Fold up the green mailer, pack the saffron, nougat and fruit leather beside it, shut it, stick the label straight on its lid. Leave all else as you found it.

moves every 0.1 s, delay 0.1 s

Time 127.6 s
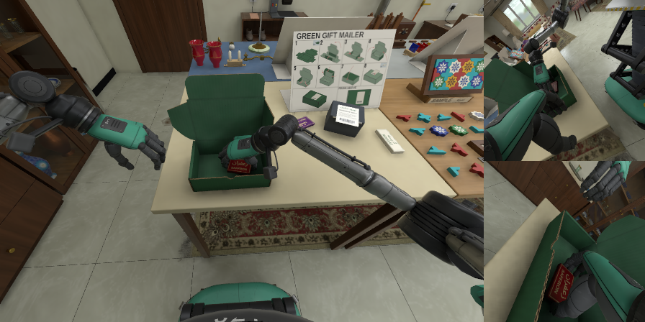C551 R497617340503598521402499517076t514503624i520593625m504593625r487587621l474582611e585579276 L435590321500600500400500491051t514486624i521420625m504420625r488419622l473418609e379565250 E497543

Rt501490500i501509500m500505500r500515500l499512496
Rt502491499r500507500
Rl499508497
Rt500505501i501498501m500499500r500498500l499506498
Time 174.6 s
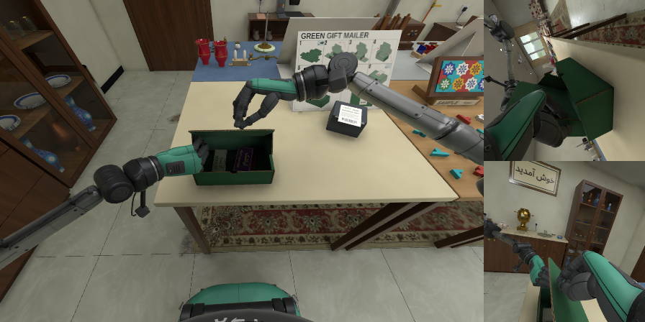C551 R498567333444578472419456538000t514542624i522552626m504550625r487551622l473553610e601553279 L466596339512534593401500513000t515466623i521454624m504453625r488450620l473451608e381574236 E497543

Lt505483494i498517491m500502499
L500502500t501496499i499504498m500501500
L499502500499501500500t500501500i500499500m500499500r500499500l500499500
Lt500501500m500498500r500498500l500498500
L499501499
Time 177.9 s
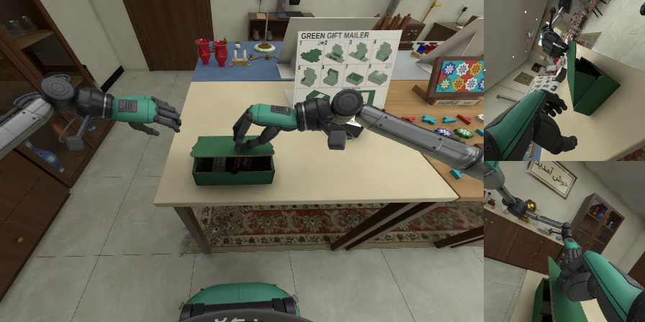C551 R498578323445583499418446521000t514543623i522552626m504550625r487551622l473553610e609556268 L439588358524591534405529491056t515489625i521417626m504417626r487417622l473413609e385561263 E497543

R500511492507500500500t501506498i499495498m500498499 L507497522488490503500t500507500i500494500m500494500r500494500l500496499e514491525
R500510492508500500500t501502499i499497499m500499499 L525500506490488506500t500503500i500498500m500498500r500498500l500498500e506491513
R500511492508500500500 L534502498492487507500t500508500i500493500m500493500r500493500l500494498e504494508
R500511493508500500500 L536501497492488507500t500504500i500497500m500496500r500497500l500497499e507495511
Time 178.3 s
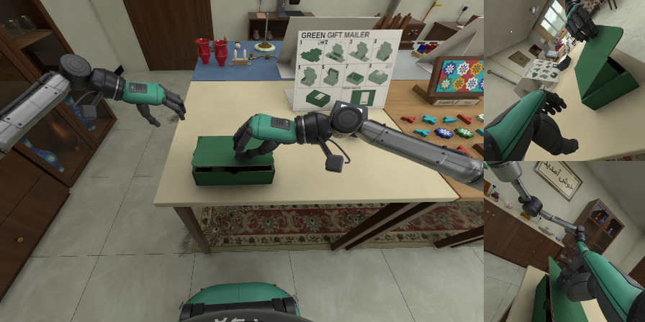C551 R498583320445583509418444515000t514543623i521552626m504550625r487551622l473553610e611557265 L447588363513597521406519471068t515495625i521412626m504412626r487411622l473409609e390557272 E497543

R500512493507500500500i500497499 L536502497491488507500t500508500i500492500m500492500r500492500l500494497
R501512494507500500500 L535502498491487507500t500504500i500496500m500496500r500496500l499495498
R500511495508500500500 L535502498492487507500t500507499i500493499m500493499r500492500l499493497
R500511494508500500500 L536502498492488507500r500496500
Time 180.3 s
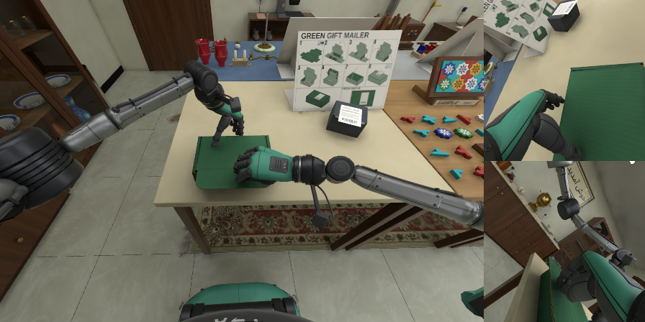C551 R498597316445576534418442497000t514542623i522552626m504550625r487551622l473553610e613562256 L487604357483597484430477432096t513510624i521397625m504398625r487397622l473401605e418555291 E497543

R503511497503498500500 L498503492
R506522495506496500500 Lt503499500
R506526496 L500502498
R503528497t502510496i499491496m501496498
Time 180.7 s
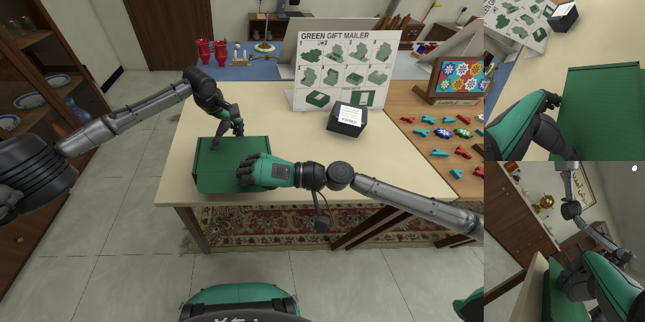C551 R500605315443574536419442491000t514546622i522553626m503552625r487551622l473553610e612567252 L487604356485598486430479432096t513510623i521397625m504398625r487397622l473401605e416556290 E497543

R501528498t504520490i498484493m501492496 Lt504499501i500501500
R500527501t503518492i498487495m501492497r501497499l500496500
R500523504t503511496i498491497m501495498r501496499e495508501 L500502500500500499500t504498501
R500517505t503507497i498493497r501495498l500500499e497503504 Li502502501
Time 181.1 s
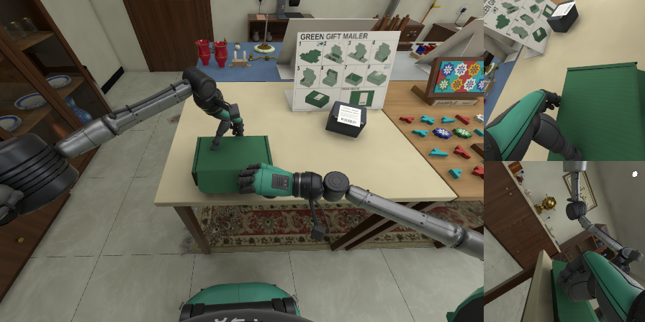C551 R499609314442572538420442488000t513548622i522551626m504551625r487558623l473550610e611571251 L486604357484598486430479432096t514510624i519396624m504398625r487397622l473401605e416556291 E497543

R501507503t503509497i498491497r501495498e501497504 L502501502497501502500
R501497498t503512496i498490496r501496498l500503500e505490504 L503499503494501505500
R501487494t503513495m500494497e508485504 L503497503493501507500t503498500i503504501
R501479491499501500500t503509496i499492496m500495498e508483502 L503494502492501508500t499500500i502504501
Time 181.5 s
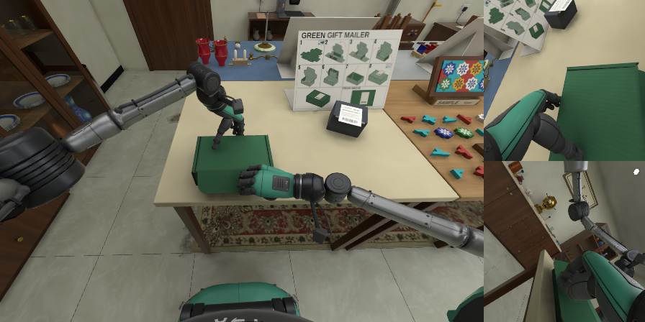C551 R500605310444574537419443491000t513548622i522551626m504552625r487555620l473553609e613567249 L487603356477595477432468435095t518508624i521398625m504398625r487397622l473401605e421554292 E497543

R500477488504504501500t502504498i499495498m500498499r500501501l499502500 L503494502493502508500t498501500
R499477486510507501500t501497500i499499499m500500499r500500501 L503494503494503508500
R498478484513509501500t501487502i500509501m500508500r500504501l499508500 L502495503494504507500
R498478486513509502500t500484502i501514502m500511501r500507500l501507500 L502496503494503507500t499500500i500500501
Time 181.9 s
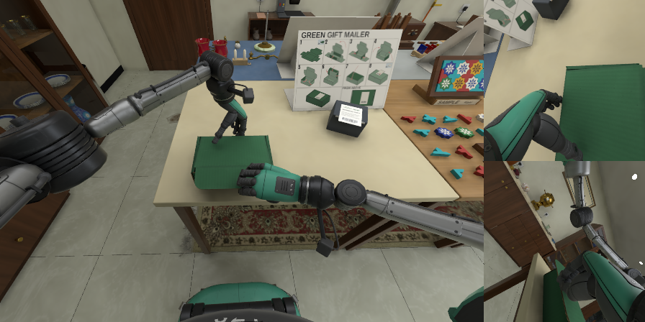C551 R500595306447566553418443491002t514540623i522556626m504556625r487557622l472558609e617559247 L488601358466589469433454441096t516509624i522399625m504398625r487397622l473401605e432549296 E497543

R499477495506504501500i501510501m500508501r500506500l500507500 L501497502496502505500
R499477504498498500500t500494500i499503499l500504500
R499481507495497499500
R499491503t501500500i499499499m500500499 Li500499499
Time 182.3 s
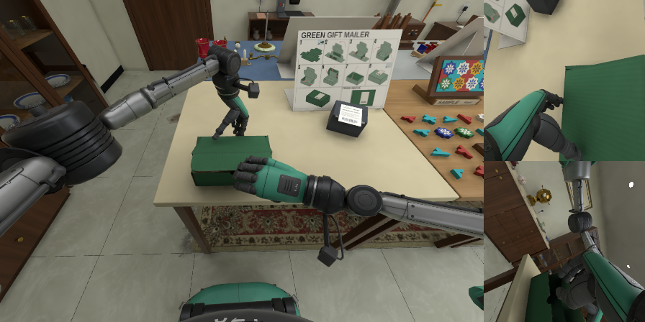C551 R500588306447567553419443491016t514531624i522563626m504562626r487562621l472564609e619549251 L488600358462587468434450443095t515509624i522400626m504398625r487397622l473401605e436547297 E497543

R500497501499499500500
Li499497499
Rt501501501
Li500495498
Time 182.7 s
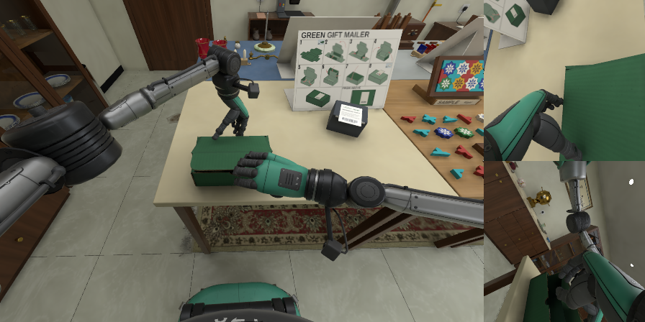C551 R500587306447567552419443491016t515531624i521562626m504562625r487562621l472564609e619549252 L488600358462587468434451443095t515509624i521399626m504398625r487397622l473401605e436547297 E497543

Li500497499
hold
R499499499 L500500500i500498499
hold
hold
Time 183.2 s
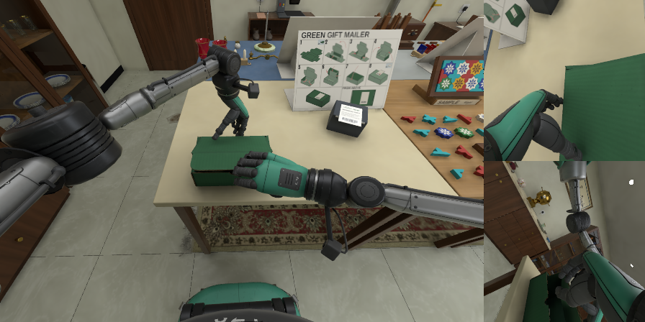C551 R499587306447567552419443491015t515532625i521562626m504562625r487562621l472564609e619548252 L488600358462587468434451443095t515509624i521401626m504398625r487397622l473401605e436547297 E497543

hold
R498495505502501500500 L500498500497504503500
R497490510504503500500 L499497501495507505500
R498493513508506501500 L500498501497506504500i501496499
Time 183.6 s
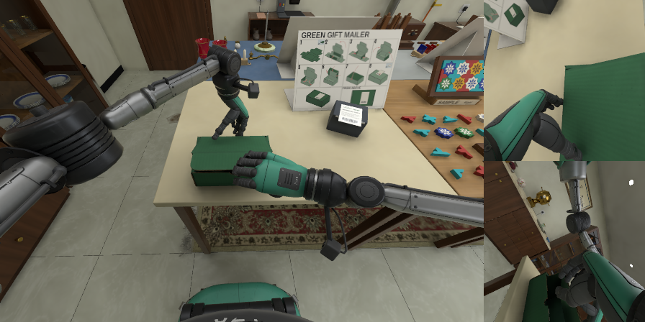C551 R499585308447566554419443491015t515532625i521562626m504562625r487562621l472564609e619546255 L488600358459585467433447447094t515509624i520401626m504398625r487397622l473401605e440546297 E497543

R498501511510508501500 L499499500499502502500i501495498
R498507507509507501500 Li501495498
R499509506507504501500i499499500 Li501496499
R500513510506504501500
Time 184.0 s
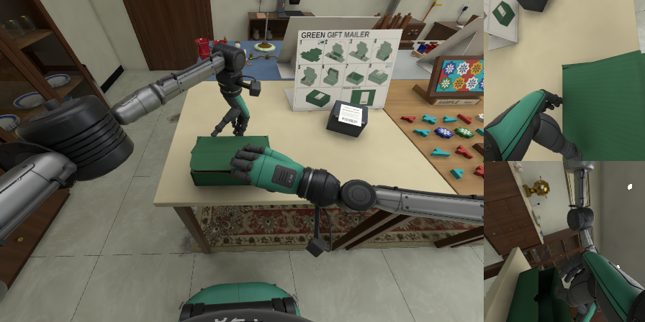C551 R498586312452557567419442491016t516532625i522564626m504562625r487562621l472564609e618549257 L487599358456583467433445450096t515509624i520397625m504398625r487397622l473401605e442545298 E497543

R500516514507505500500t499500499i499497499
R499514517507506500500 L501501499i503502500
R499511520508506501500t498500499i500496499 Li504504501
R500509521508507501500i500495499e491509511 Li504505502
